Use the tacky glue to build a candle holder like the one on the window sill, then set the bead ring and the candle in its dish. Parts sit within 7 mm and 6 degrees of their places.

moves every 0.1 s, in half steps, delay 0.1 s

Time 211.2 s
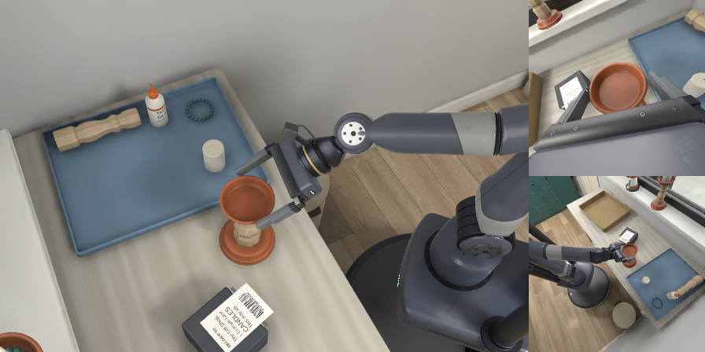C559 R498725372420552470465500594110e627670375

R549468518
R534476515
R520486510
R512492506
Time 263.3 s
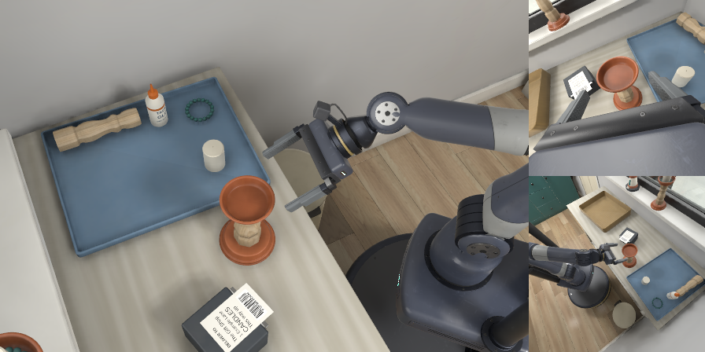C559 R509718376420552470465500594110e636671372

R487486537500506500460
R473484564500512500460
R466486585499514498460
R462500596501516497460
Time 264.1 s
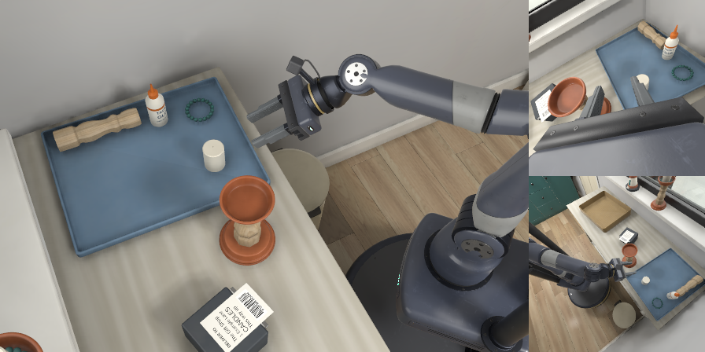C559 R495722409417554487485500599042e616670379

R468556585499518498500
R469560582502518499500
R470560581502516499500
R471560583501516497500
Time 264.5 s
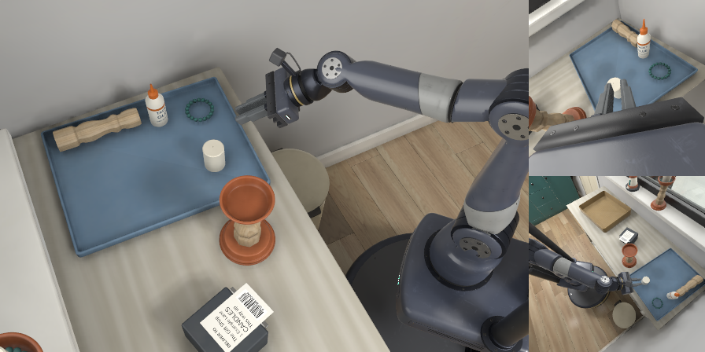C559 R487735428417555498497500600015e603672387

R470558581499518498500
R470558579500516500500
R472554576502514499500
R478546564502514499500
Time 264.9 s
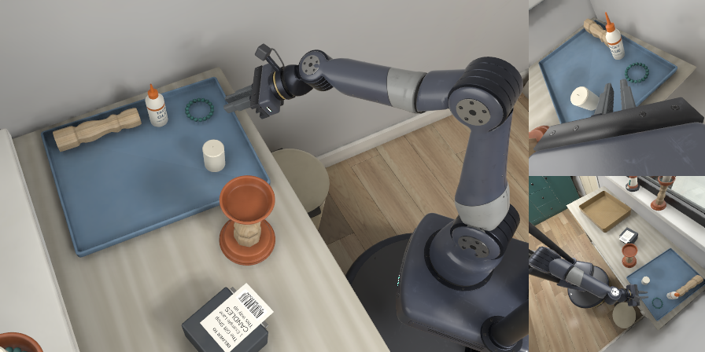C559 R480748445418557507509500600015e591678398

R482538551500512500500
R488524535500508500500
R493514521
R498504510500502500500
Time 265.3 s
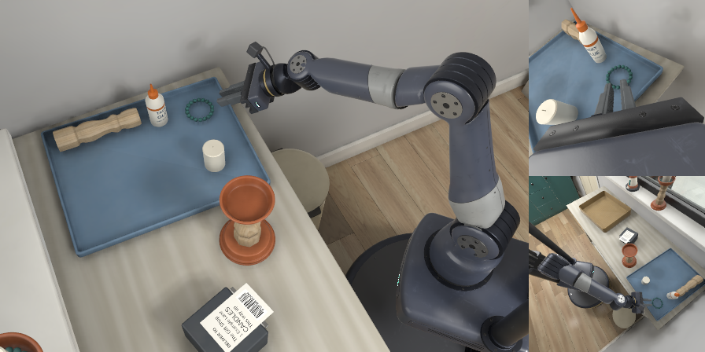C559 R477754454419557512515500599015e586681403

R501502502
hold
hold
R502498499
hold
R502498499
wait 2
R488506499
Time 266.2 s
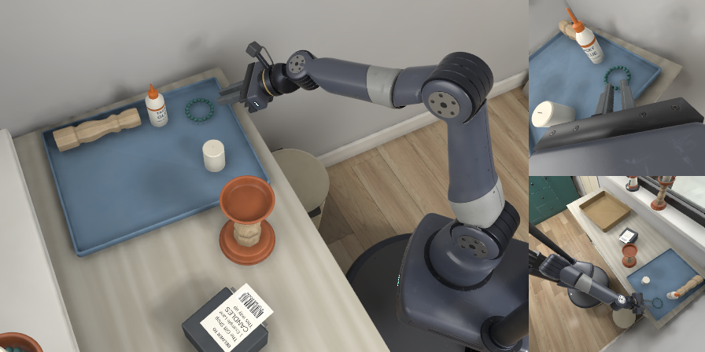C559 R477754454419557513515500599015e585681403

R474514501
R458526505
R448536507
R456538506
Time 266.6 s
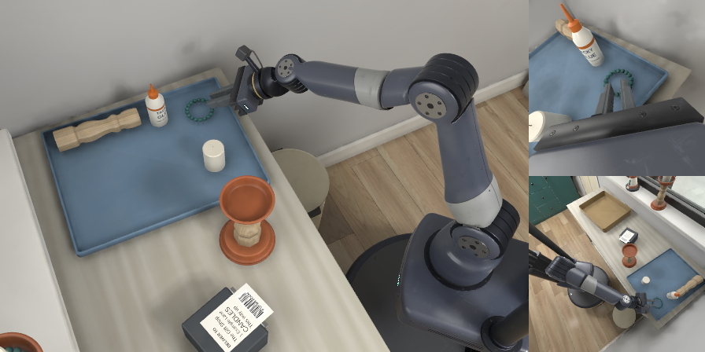C559 R468760455419557513515500599015e578686406

R470532503
R482522504
R490514503500500500522
R496506500
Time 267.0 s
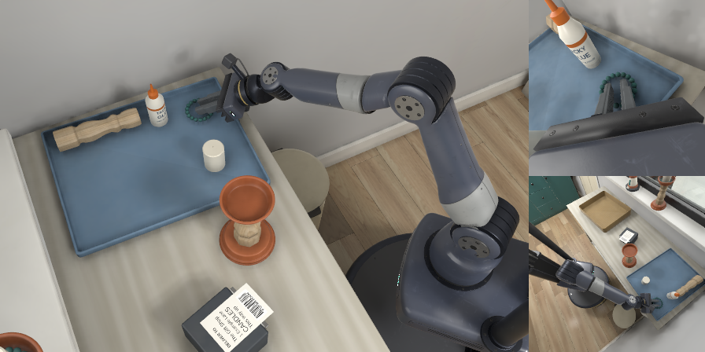C559 R463766456419557512515500599021e573691408

R497502499
hold
R500500500
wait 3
R506484488
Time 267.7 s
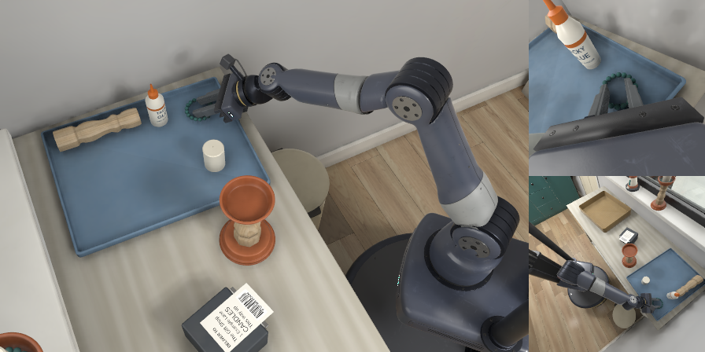C559 R463766456419557512515500599030e572691409

R510466475500496500500
R515440457501494502500
R519424444500492500500
R523414433500490500500
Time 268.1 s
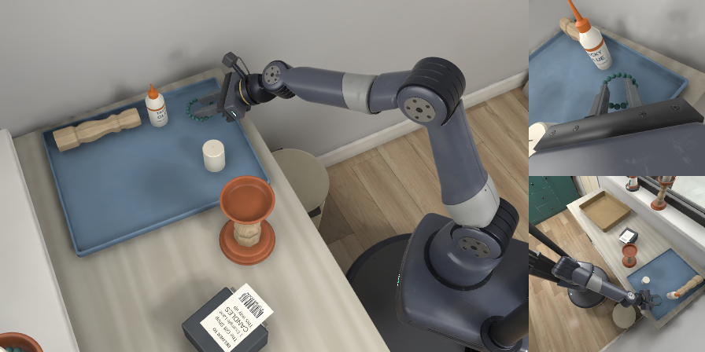C559 R465755447418557509511500599030e579684402

R525418432500488500500
R525420428500484500500
R527422427500482500500
R527424422500482500500
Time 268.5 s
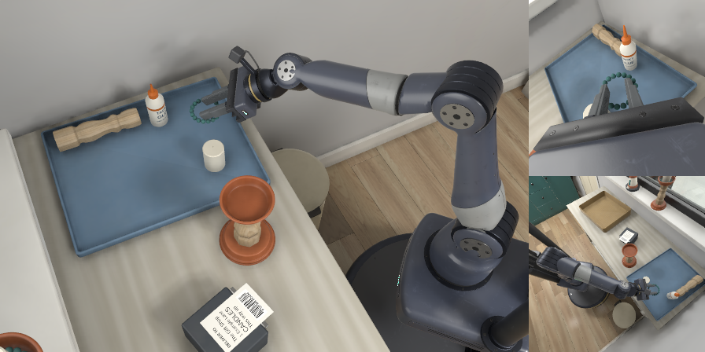C559 R471737431418557500500500600030e590677393

R528426420500480500500
R528432420500480500500
R528434415498478501500
R530440410498476501500
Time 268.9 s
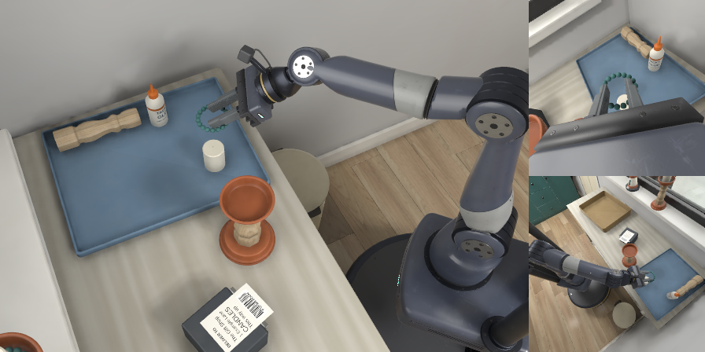C559 R477722413419557488485500599030e601673386

R531450409500476500500
R535466403500474500500
R536484405500476500500
R532502415500480500500
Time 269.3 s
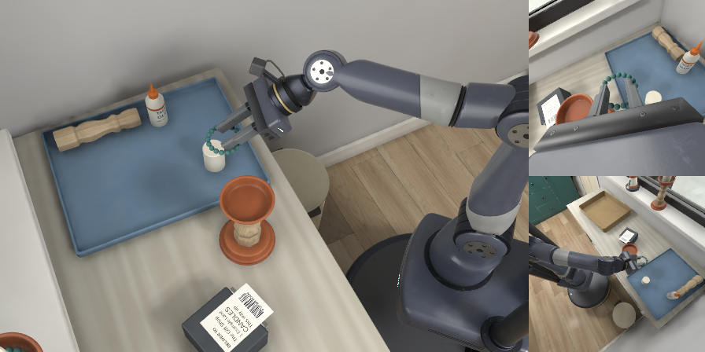C559 R485714392422557473467500595030e610671380

R525514432500484500500
R517516452497488499500
R511510472497492499500
hold
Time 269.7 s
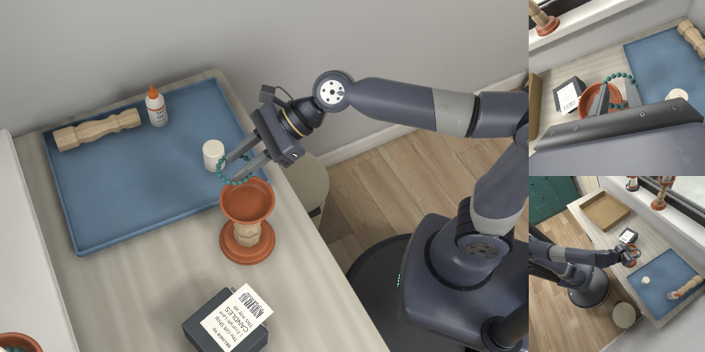C559 R489717381425557466459500591030e613670378

R502500499
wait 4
R501500502
hold
R501500502
hold
hold
hold
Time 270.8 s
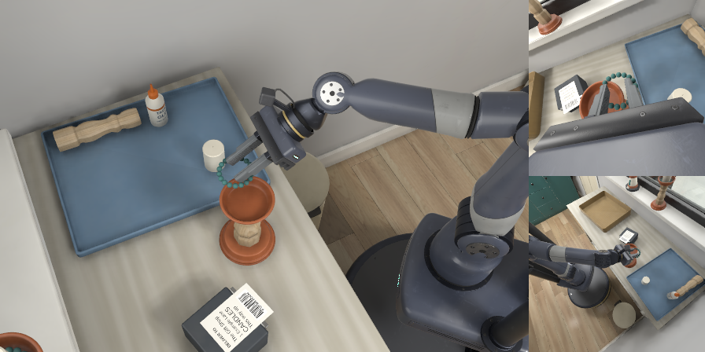C559 R489717381425557466459501591030e613670378

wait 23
R507502488
R516506472
R521510461
R524516457
R516522470
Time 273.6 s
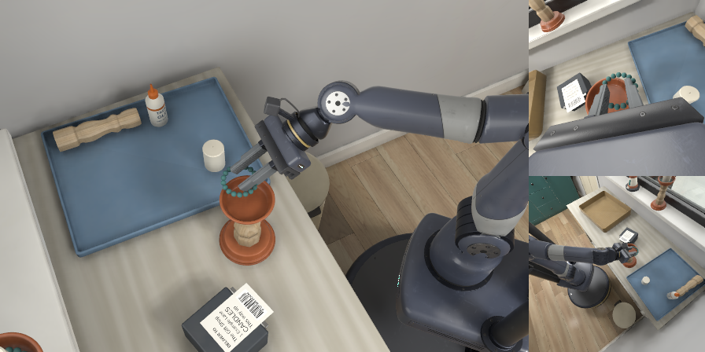C559 R492719374425557466459501591030e618670377

R508524485
R503524496
R503524501
R501518502
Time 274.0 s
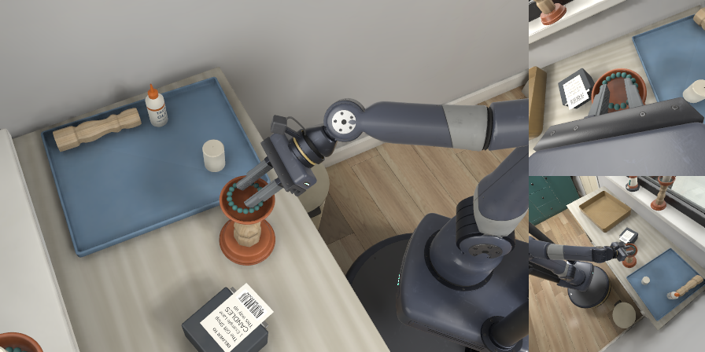C559 R494725371425557466459501591030e618670377

R501514502
R501508502
hold
hold
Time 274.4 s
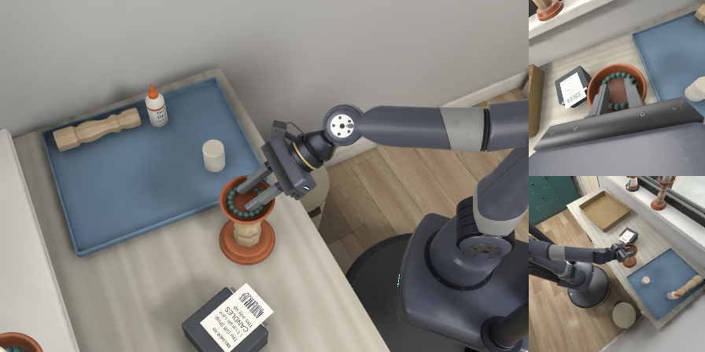C559 R494727371425557466459501591030e618670377

R500502500500500500490
hold
hold
hold
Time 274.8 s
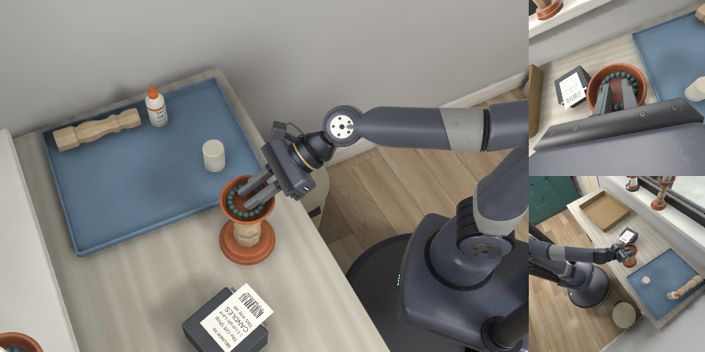C559 R494728371425557466459500591020e617670377

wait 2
R506480504
R511458508
R513436523500502500500
R509428542500506500500
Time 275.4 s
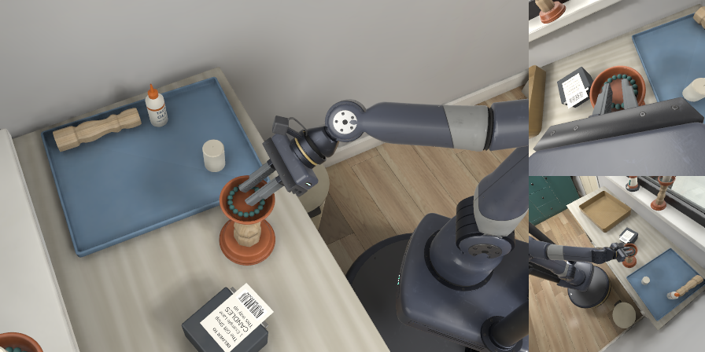C559 R495722372425557466459501591020e621670376

R496452571500512500500
R482490595500518500540
R476522603502520499540
R477540600502520499540
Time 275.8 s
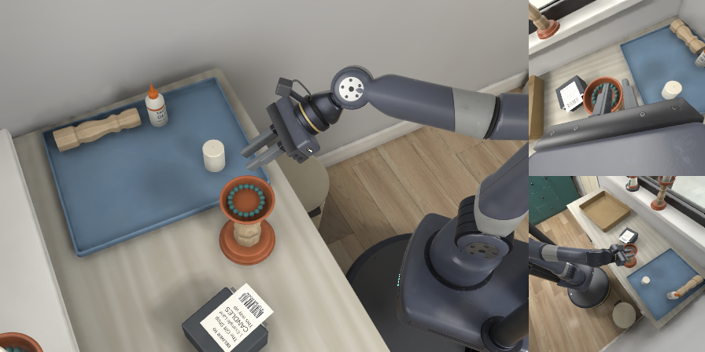C559 R493714389422557474468500595030e617670378

R480558592500520500540
R483572579500520500535
R486584571500522500500
R489586561500522500500
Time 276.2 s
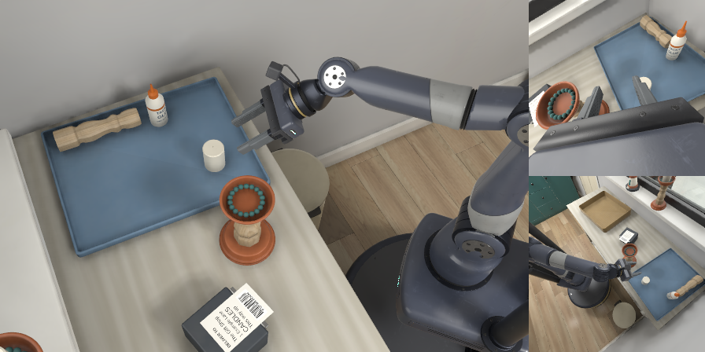C559 R489728408419558486483501599066e608671382

R493578546502518499500
R494566534502514499500
R497546521500510500500
R500524513
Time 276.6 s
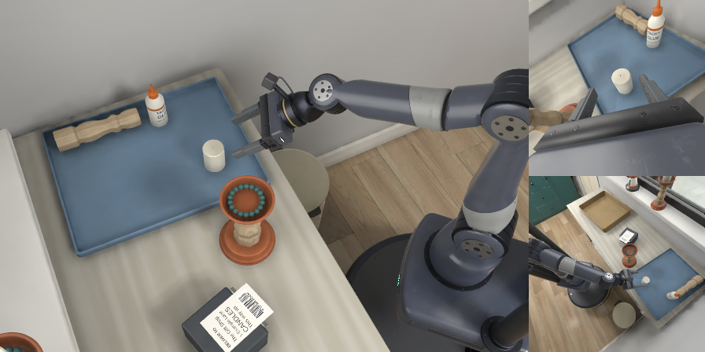C559 R487744418419558496495500600078e602673386

R501510506
hold
hold
hold
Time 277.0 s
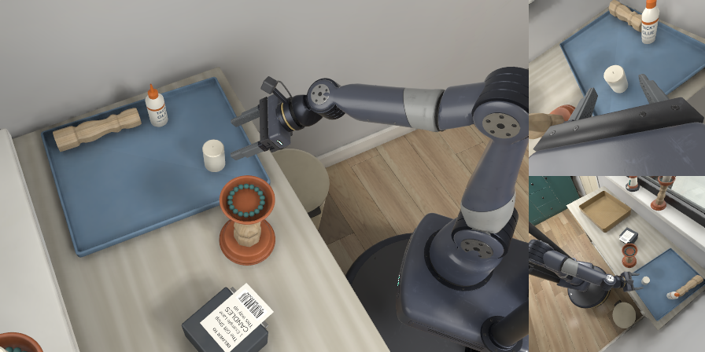C559 R486747419418558497496500600078e601673387

hold
hold
R501498497
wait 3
R490510498
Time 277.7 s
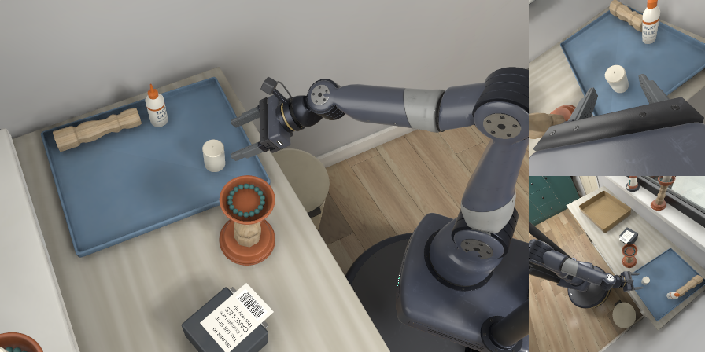C559 R486746418418558497496500600078e601673387

R478524495
R464536495
R453542494500502500489
R452538497
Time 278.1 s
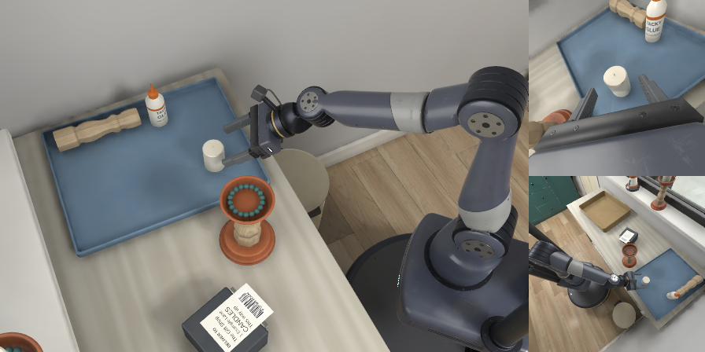C559 R479754417418558497497500600078e592675389

R459532498
R470520499
R482512500
R494504501
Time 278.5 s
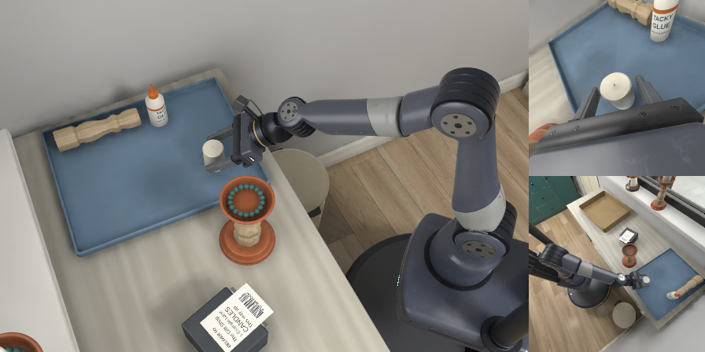C559 R471759417418558497497500600067e585679392

hold
hold
R502498499500500500460
R500498500500500500460
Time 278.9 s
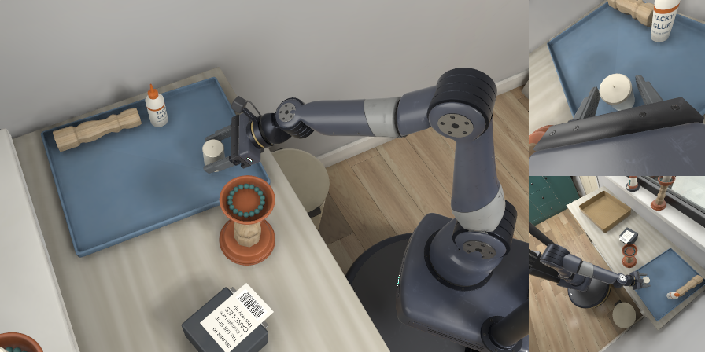C559 R471759417418558497497500600066e585679392

R500498500501500502460
R503500501500500500460
R503500501500500500460
R503498501500500500490
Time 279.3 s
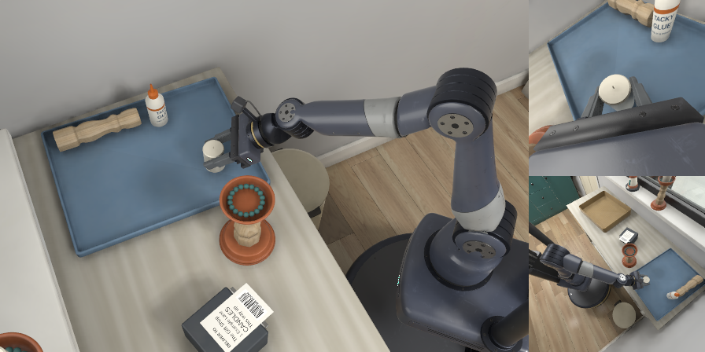C559 R471759417418558497497500600047e585679392

R502498499500500500490
R500498500500500500490
hold
hold
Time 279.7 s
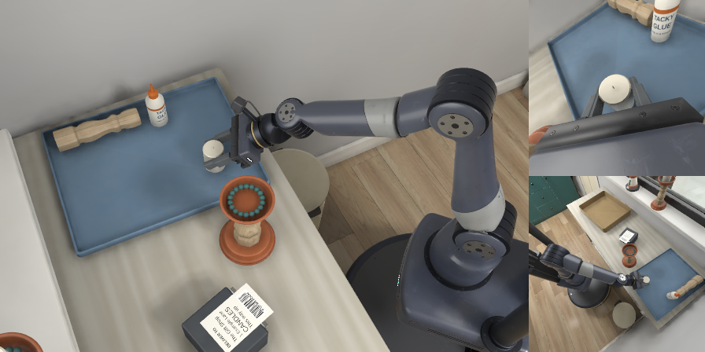C559 R471759417418558497497500600047e585679392

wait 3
R507482497500498500500
R511460490500494500500
R516434483500492500500
R522414476500490500500
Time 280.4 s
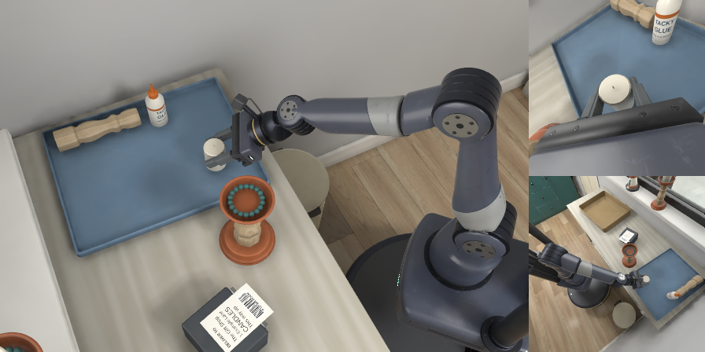C559 R473754415419558495494500600047e589677390

R531404467501486502500
R535406463498482501500
R539410457498480501500
R542414453500478500500
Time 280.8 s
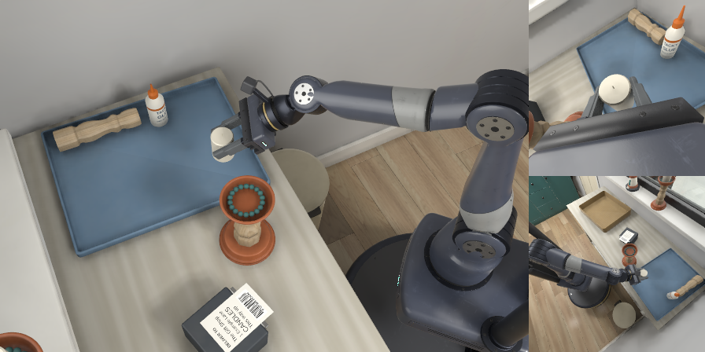C559 R479734408420558486483500599047e602672384

R546420449500476500500
R548424448500476500500
R543436455500478500500
R534454464498482501500
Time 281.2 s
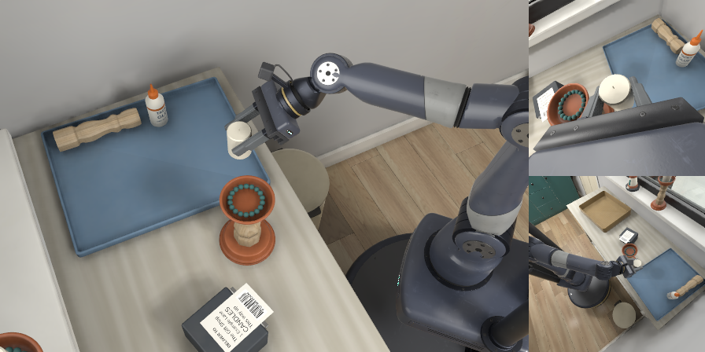C559 R490717397423558473467500594047e613670380

R524466475498488501500
R514480487500492500500
R505490493
R502498499
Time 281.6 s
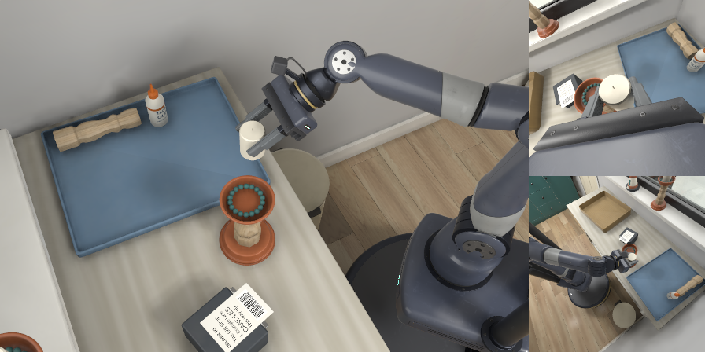C559 R494710392426558466459500591047e615670379

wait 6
R501500502
hold
hold
hold
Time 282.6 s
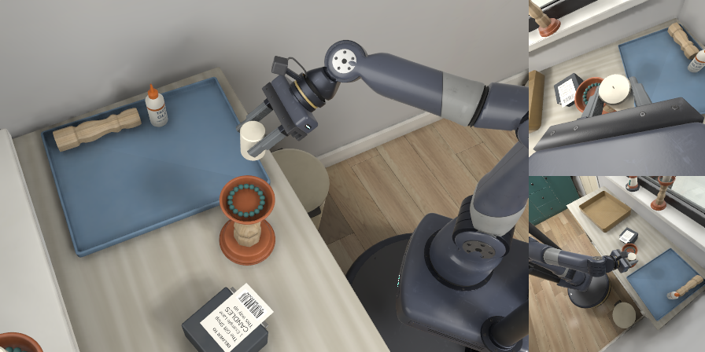C559 R494711392426558466459500591047e615670379

R500500482
R497502462
R494504443
R493506430
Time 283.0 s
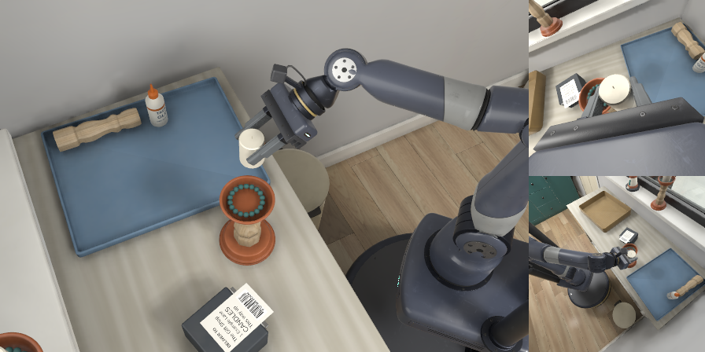C559 R493711384426558466459500591047e617670378

R495506429
R494508436
R495518458
R498526479
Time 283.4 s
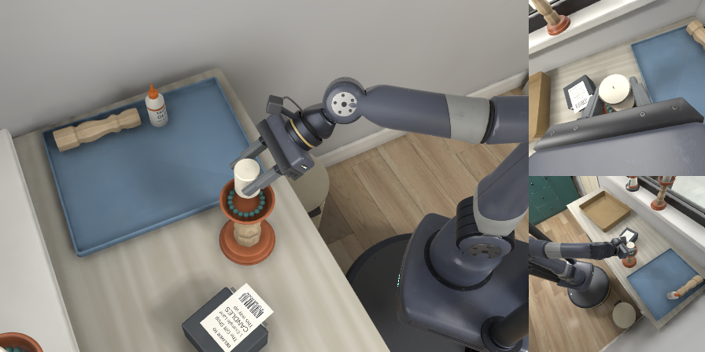C559 R492714371426558466459500591047e618670377

R501526493
R502524499
R501518502
R501514502
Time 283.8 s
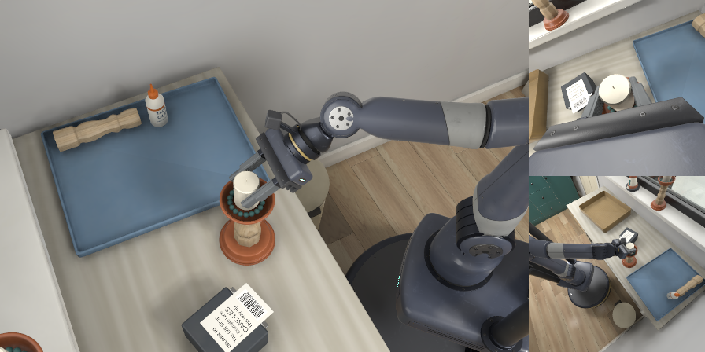C559 R492720370426558466459500591047e617670377

R503508501
hold
hold
hold
R501500502500500500531
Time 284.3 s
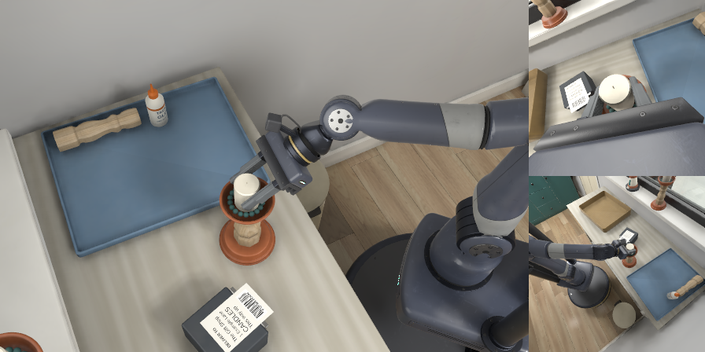C559 R492721370425557466459500591047e617670377

hold
hold
hold
hold
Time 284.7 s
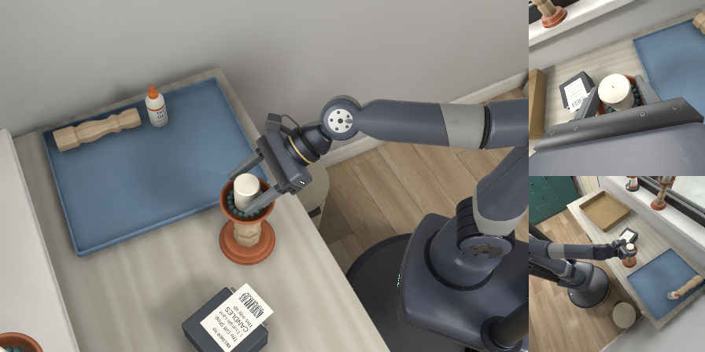C559 R492721370426558466459500591074e617670377

hold
R508492503
R522482509
R540470518
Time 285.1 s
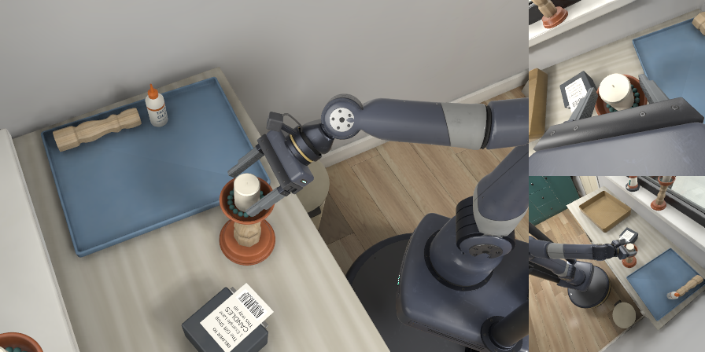C559 R494719371425557466459500591078e619670377

R557456526
R566448530
R569448531
R560456527
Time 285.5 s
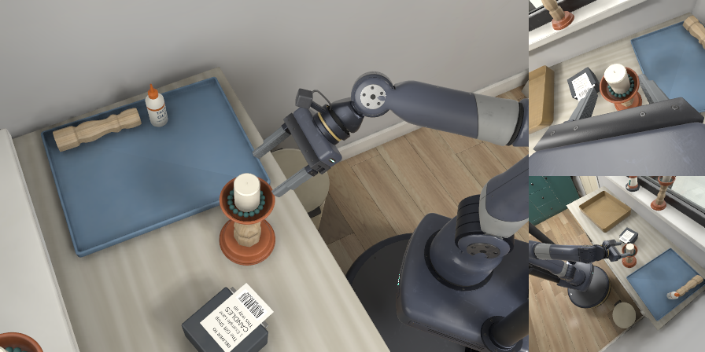C559 R507709377425557466459500591078e632671373

R548462521
R532472516
R521482512
R512492506
